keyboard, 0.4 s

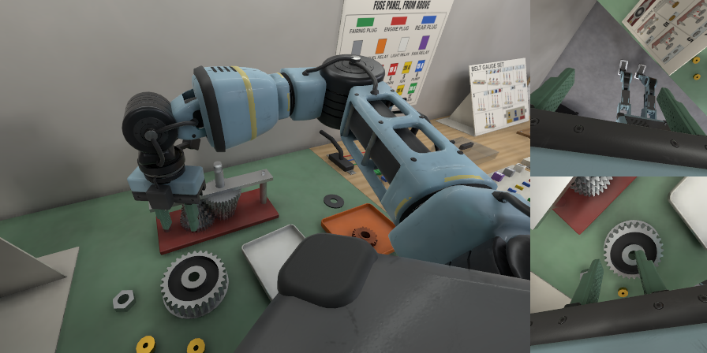R -164 351 335, 0 100 1, 100 0 -8, 44. L -415 95 -106, 0 100 0, 59 0 81, 110. Base. Head -54 36. Camera 494, 0 58 81, 100 0 0

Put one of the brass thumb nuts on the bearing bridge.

R> a20 f41 s83 q34
